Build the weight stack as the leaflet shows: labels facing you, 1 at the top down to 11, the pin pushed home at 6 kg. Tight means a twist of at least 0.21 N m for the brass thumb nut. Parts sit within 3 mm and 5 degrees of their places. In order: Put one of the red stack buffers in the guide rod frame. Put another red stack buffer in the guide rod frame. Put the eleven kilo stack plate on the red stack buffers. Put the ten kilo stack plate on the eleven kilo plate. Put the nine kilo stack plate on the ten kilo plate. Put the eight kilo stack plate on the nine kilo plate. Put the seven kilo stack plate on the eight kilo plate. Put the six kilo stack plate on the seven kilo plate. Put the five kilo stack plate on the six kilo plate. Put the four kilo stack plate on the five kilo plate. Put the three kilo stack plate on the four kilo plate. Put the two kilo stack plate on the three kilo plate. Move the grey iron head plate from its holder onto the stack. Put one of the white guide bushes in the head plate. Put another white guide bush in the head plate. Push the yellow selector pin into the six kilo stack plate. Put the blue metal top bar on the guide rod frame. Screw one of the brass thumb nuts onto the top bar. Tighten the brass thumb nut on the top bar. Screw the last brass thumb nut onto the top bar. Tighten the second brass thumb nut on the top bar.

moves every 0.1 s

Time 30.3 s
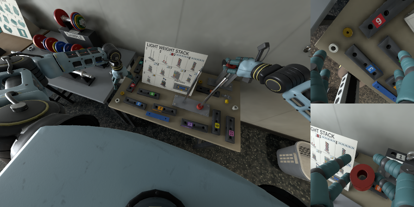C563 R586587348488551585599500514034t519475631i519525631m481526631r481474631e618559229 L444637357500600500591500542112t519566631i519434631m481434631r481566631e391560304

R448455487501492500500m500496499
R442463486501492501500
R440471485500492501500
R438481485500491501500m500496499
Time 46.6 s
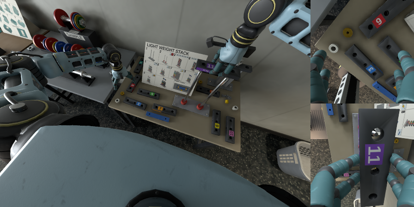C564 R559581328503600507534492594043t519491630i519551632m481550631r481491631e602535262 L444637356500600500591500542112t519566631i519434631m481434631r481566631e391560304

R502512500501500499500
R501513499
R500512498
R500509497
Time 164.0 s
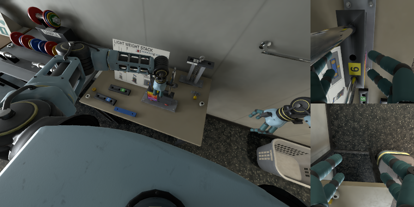C563 R631637288500600500472500404065t519460631i519540631m481540631r481459631e617565214 L502632337503600508465509407058t519517631i519443631m481443631r481517631e426562324

L494428496499496500500
L491419500500493500500
L489416504500491501500
L486416509500487501500
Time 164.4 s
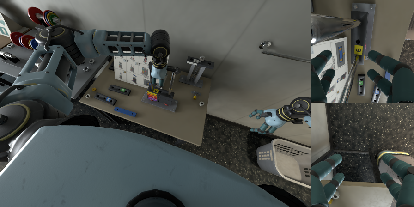C563 R631637288500600500472500404065t519460631i519540631m481540631r481459631e617565214 L500606338502600509472509404058t519517631i519443631m481443631r481517631e422552325

L483417515500483501500
L479419523500478501500
L475423530500472500500
L468430538500465500500
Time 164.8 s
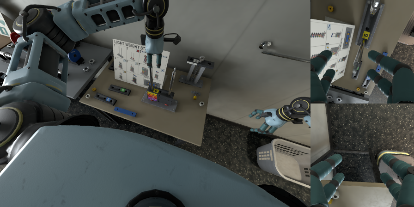C563 R631637288500600500472500404065t519460631i519540631m481540631r481459631e617565214 L493580345500600509498509400058t519517631i519443631m481443631r481517631e420541324

L462439544500458500500e495467494
L455453548500452501500e493468492
L450466549500447501500e492470491
L446481547501444501500e492482493
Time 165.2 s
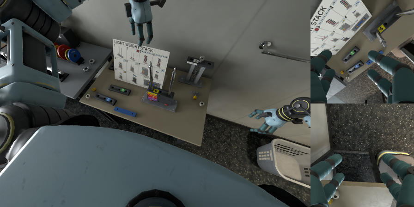C563 R631637288500600500472500404065t519460631i519540631m481540631r481459631e617565214 L479565361495600507549508413058t519517631i519443631m481443631r481517631e417532322

L445495543501443501500
L443509537501442501500
L443521531501442500500
L442533525501442500500
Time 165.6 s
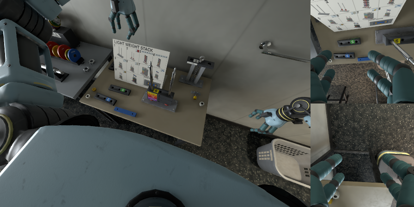C563 R631637288500600500472500404065t519460631i519540631m481540631r481459631e617565214 L461568373492600502592509461058t519517631i519443631m481443631r481517631e413531320

L443543519501443500500
L444554512501444501500
L447562507501446500500
L451569502501449500500
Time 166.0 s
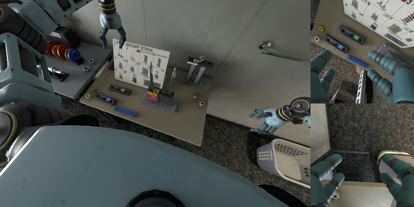C563 R631637288500600500472500404065t519460631i519540631m481540631r481459631e618565214 L443586377492600497597509524058t519517631i519443631m481443631r481517631e405538317

L456573498501453500500
L462576495501458500500
L467579493501461500500
L472581492501465500500
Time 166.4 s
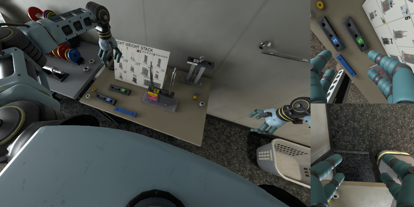C563 R631637288500600500472500404065t519460631i519540631m481540631r481459631e618565214 L431612376494600494574508567058t519517631i519443631m481443631r481517631e399547313

L477582492501468500500
L481582492501472500500
L485583493501474500500
L489582494501477500500e517528508
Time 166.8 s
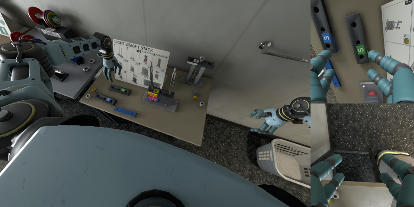C563 R631637288500600500472500404065t519460631i519540631m481540631r481459631e618565214 L425639374496600492548509587058t519517631i519443631m481443631r481517631e399555312

L493578495501480500500
L496566497501485500500
L498550498501489500500
L500530499
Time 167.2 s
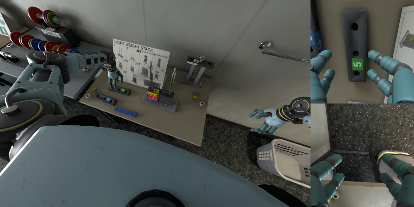C563 R631637288500600500472500404065t519460631i519540631m481540631r481459631e618565214 L423661373498600492532509594058t519517631i519443631m481443631r481517631e406564315

hold
hold
hold
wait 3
L501499500
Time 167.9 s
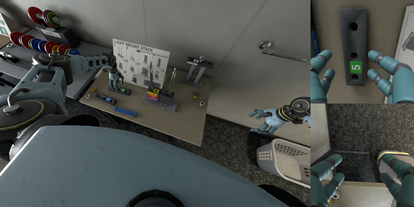C563 R631637288500600500472500404065t519460631i519540631m481540631r481459631e618565214 L424663373498600492531508595058t519517631i519443631m481443631r481517631e407566315

hold
hold
hold
hold
L498506499
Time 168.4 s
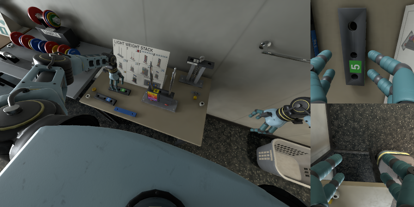C563 R631637288500600500472500404065t519460631i519540631m481540631r481459631e618565214 L424663374498600492531508595058t519517631i519443631m481443631r481517631e408567315

L497514499501500500500
L497520498
L498522498
L499520499
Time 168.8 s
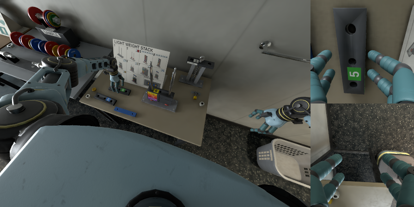C563 R631637288500600500472500404065t519460631i519540631m481540631r481459631e618565214 L423669373498600493531508595058t519517631i519443631m481443631r481517631e410570315

L500518499501500500500
L500511499
L499506498
hold
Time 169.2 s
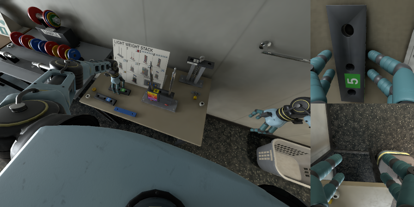C563 R631637288500600500472500404065t519460631i519540631m481540631r481459631e618565214 L423673373498600494531507595058t519517631i519443631m481443631r481517631e413573316

hold
L500499499
hold
Lt500495500i500505500m500505500r500495500
hold
Lt500495500i500505500r500495500
